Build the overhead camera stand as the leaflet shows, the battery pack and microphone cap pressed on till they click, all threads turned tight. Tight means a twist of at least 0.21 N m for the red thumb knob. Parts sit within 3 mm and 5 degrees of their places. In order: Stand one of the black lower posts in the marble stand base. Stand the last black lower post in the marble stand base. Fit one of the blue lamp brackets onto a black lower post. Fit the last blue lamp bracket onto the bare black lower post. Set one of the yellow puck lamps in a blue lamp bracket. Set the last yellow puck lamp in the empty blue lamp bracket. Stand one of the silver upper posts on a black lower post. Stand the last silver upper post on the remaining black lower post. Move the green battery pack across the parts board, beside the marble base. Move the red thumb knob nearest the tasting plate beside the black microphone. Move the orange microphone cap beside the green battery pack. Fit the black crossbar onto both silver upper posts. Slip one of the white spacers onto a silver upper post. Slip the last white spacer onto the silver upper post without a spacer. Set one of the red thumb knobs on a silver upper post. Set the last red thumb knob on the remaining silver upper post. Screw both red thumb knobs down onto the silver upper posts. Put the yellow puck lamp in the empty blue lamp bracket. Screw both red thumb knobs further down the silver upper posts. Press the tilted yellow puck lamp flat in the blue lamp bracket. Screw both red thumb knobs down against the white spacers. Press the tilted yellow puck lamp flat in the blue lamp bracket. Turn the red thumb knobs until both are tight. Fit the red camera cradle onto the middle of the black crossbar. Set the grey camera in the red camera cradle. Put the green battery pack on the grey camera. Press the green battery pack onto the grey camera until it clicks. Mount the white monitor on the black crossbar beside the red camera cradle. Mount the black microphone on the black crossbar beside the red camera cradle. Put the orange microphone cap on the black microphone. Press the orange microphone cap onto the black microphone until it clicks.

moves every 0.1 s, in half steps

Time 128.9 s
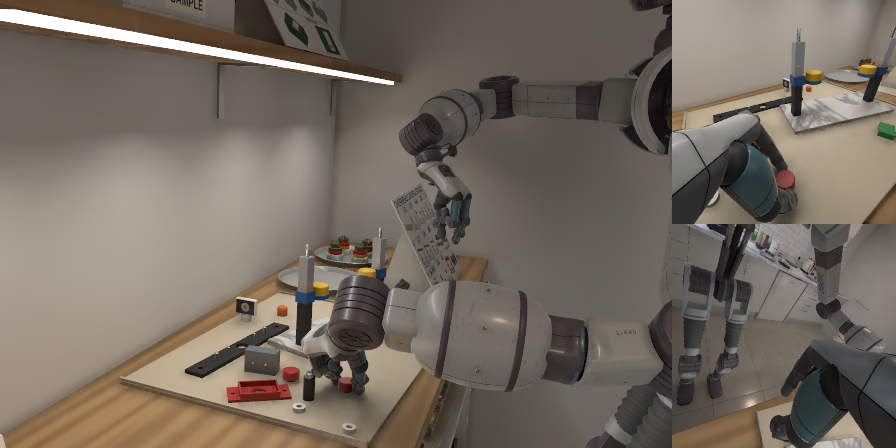C511 R569574615501600501544500410017t522532653i523584654m509554592e619493723 L505619508531587537577500436015t522466653i523417655m509445586e617576449

L502500502t500504500i500497500
L504492509t499508500i499495500m500500502
L508484522498500502500t499508500m500500503
L516480544495500505500t500504500m500501504
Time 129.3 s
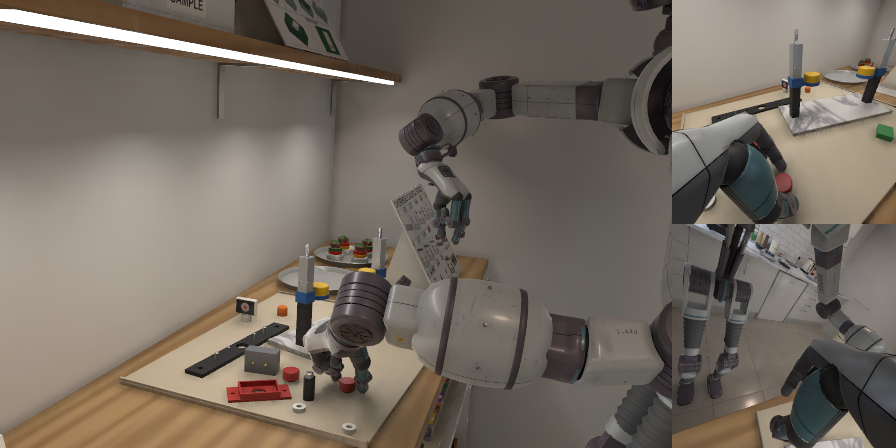C511 R569574615501600501544500410017t522532653i523584654m509554592e619493723 L506617510531588536577499436024t521473653i523413655m509445588e618576449

L527482566495500505500t500497500i500502500m500501504
L534486583493500507500m500500503
L538488594493500507500i500502500m500499503
L541492601492500509500
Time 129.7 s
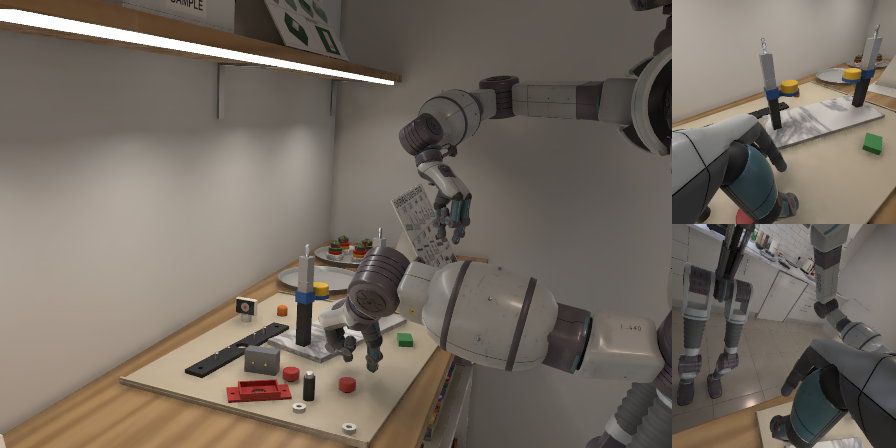C511 R569574615501600501544500410017t522532653i523584654m509554592e619493723 L513614527527591532577500436020t521470653i523414655m509446592e621578449

L541494601492500509500
L541494601492500509500e505526529
L538494602493500507500e499530538
L530494605490500508500e488530547
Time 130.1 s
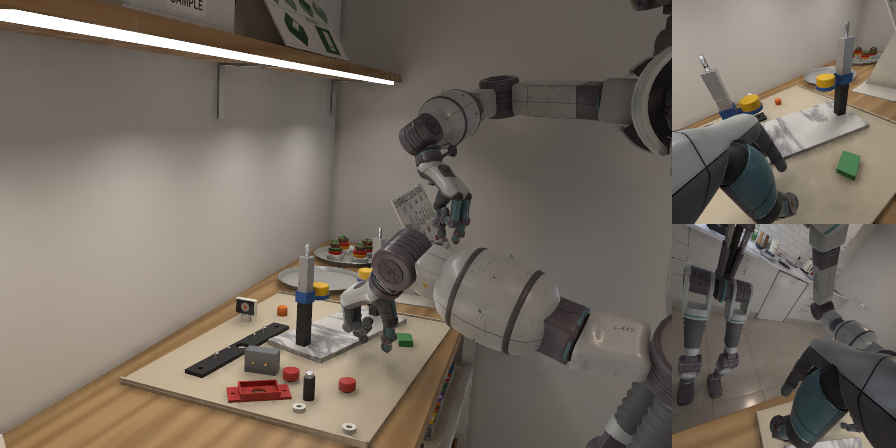C511 R569574615501600501544500410017t522532653i523584654m509554592e619493723 L521613548521594526577500436020t521470653i523414655m509445593e622583455

L513494606490500508500e472530556
L489494604490500510500e455528569
L465494601490500510500e441526579
L445492592490500510500e430516585
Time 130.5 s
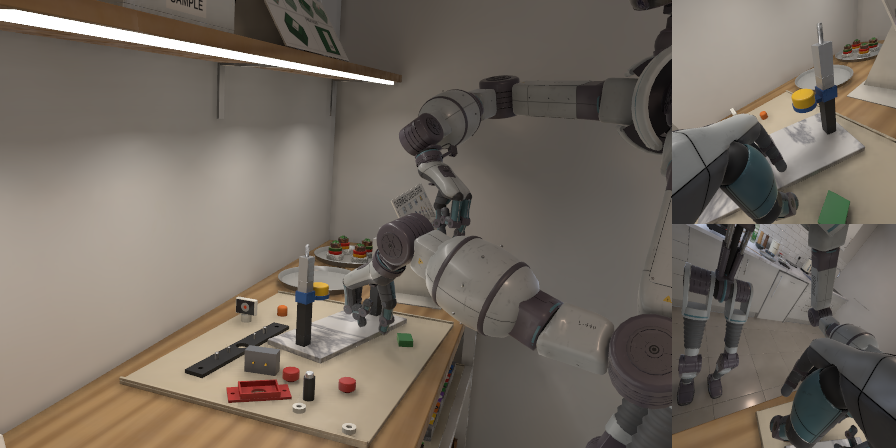C511 R569574615501600501544500410017t522532653i523584654m509554592e619492723 L519612570515597518577500436020t521470653i523414655m509445593e613589469

L434494584490500510500e426510584
L423492576490500510500e426500584
L418496569490500510500e428494583
L413494564490500510500
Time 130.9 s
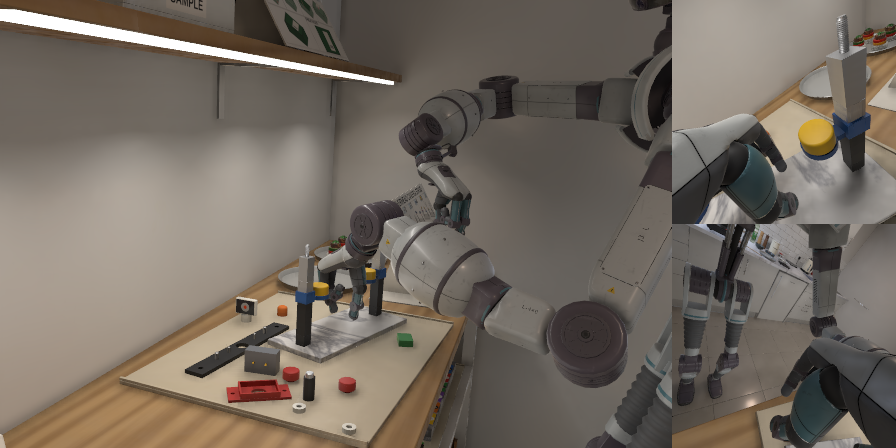C511 R569574615501600501544500410017t522532653i523584654m509554592e619492723 L503611586508599511577500436020t521470653i523414655m509445593e597589487

L412498557490500508500
L409496555490500508500
L407494552492500509500
L416496548492500509500
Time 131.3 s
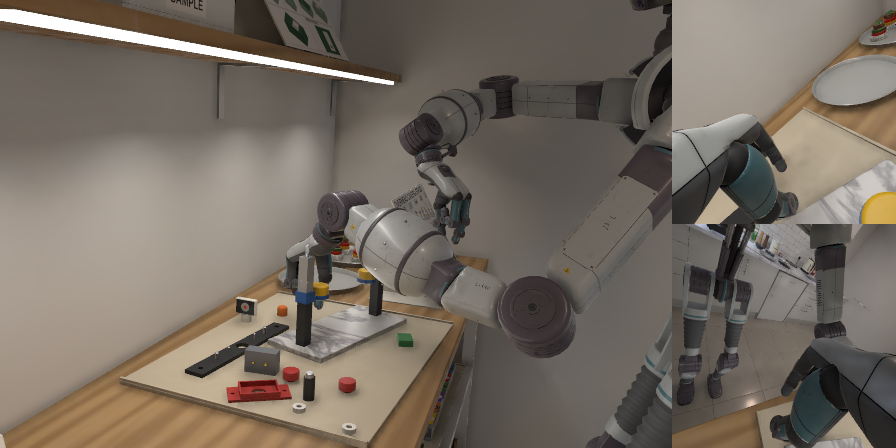C511 R569574615501600501544500410017t522532653i523584654m509554592e619492723 L484610597503600504577500436020t521470653i523414655m509445593e583584503

L430498540494500509500
L446498531495500507500
L462500518497500506500
L480500509
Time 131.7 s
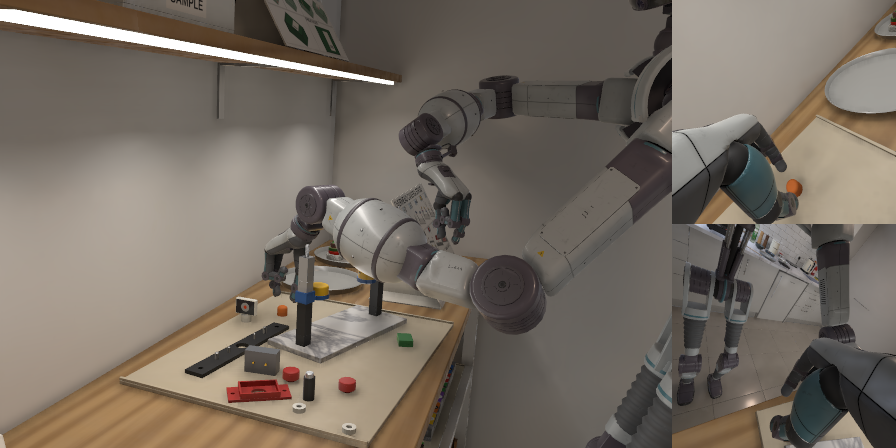C511 R569574616501600501544500410017t522532653i523584654m509554592e619492723 L472609604499600499577500436020t521470653i523414655m509445593e575579514

hold
hold
hold
hold
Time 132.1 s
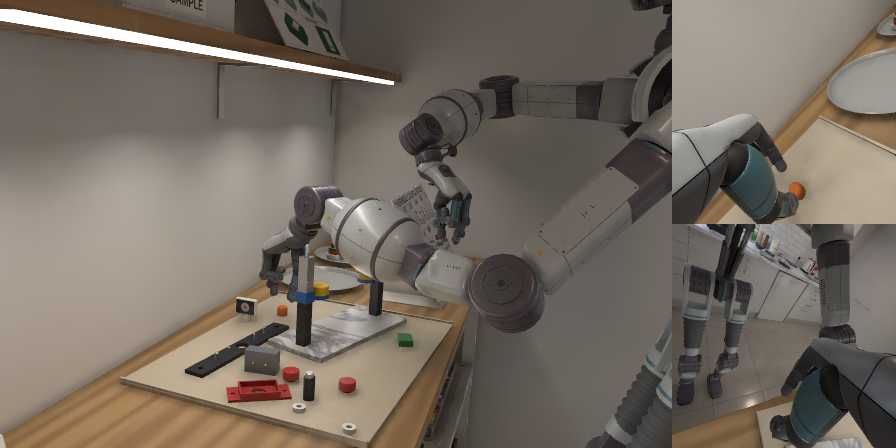C511 R569574615501600501544500410017t522532653i523584654m509554592e619493723 L471609604498600500577501436020t521470653i523414655m509445593e575579514

L500512498
L500524498
L502534498
L502534500t500499500i500502500
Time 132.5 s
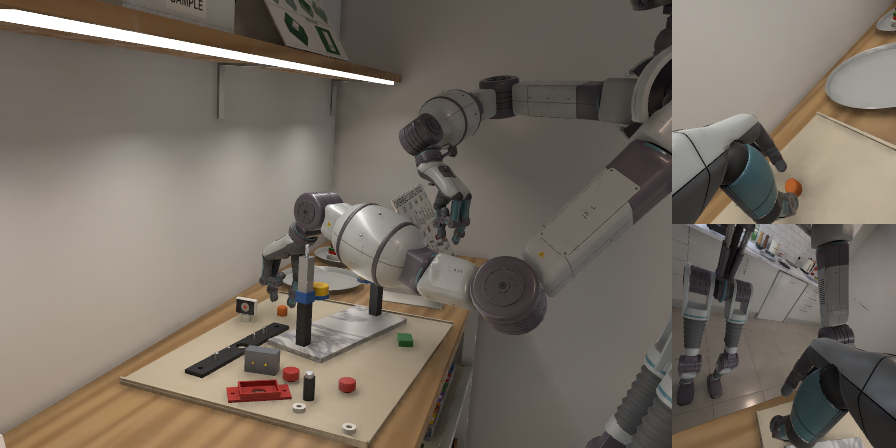C511 R569574615501600501544500410017t522532653i523584654m509554592e619493723 L471613604499600500577501436020t521470653i523414655m509445593e576580514

L500530500t500495500i500505500
L500522500i500506500
L500512502t500495500i501506500
Lt500496500i501506500
